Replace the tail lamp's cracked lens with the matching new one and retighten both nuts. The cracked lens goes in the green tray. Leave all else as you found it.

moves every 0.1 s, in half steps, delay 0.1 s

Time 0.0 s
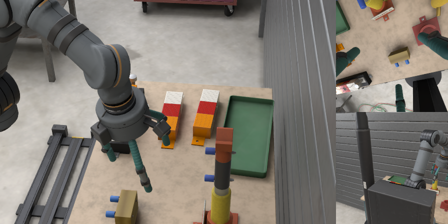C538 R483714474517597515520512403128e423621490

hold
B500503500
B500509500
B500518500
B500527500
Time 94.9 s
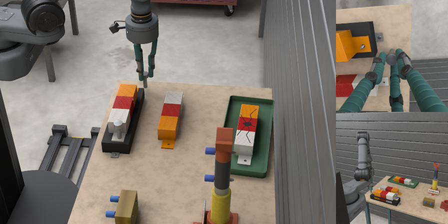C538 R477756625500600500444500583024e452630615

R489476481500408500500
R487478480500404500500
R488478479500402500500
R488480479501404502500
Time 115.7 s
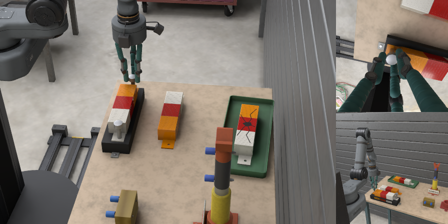C538 R469749610500600500569500428025e443622610

R500502500498546501500
hold
hold
hold
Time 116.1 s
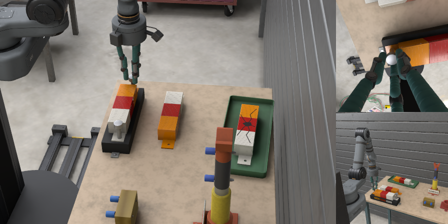C538 R469749610500600500540500408024e443622611

R500502500500502500522
hold
hold
hold
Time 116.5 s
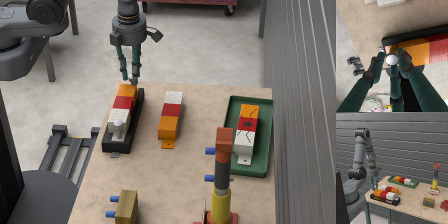C538 R469749610500600500539500408038e443622611

hold
hold
R500492500500498500500
R500478500500492500500
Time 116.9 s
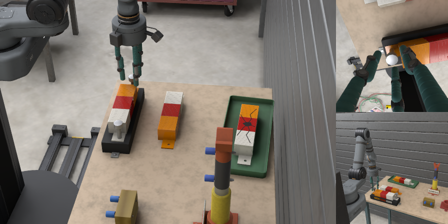C538 R469748610500600500540500408046e443622611

R504464499501486497500
R509452499500480490500
R519438499498474479500
R531422499495470467500
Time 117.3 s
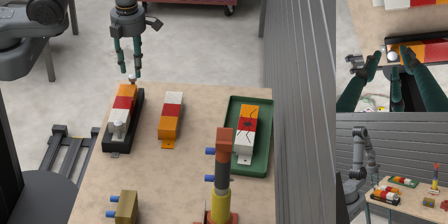C538 R471738610509600500553495415046e429617611

R533426499494470466540e397484469
R528444498495476472540e427494446
R521460495495484479540e451498446
R519464499497486481540e461500456
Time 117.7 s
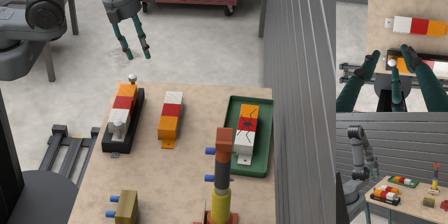C538 R477725610529596499564480425056e414615605

R517466503498486482540e465500466
R514470500497488485540e471502471
R513476498497492488540e480502477
R507488500498496494540
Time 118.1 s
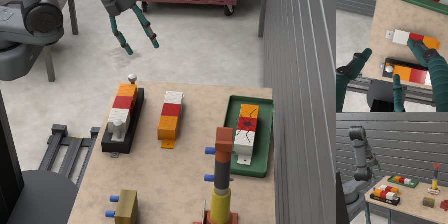C538 R480718610541591499567470432090e406615597

R501498502499498498533
R501502502500500500500
hold
R500500500
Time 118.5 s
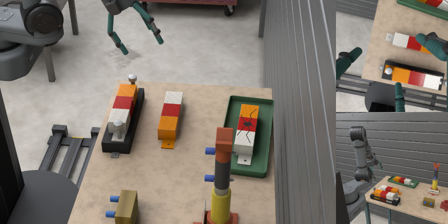C538 R481717610542591499567468433126e405615596

hold
hold
hold
hold
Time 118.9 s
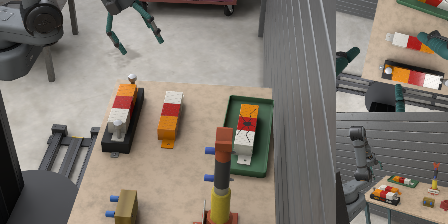C538 R481717610542591499567468433128e405615596

hold
hold
hold
hold
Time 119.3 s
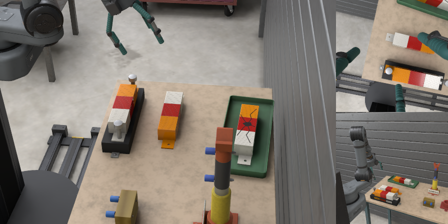C538 R481717610542591499567468433128e405615596

done
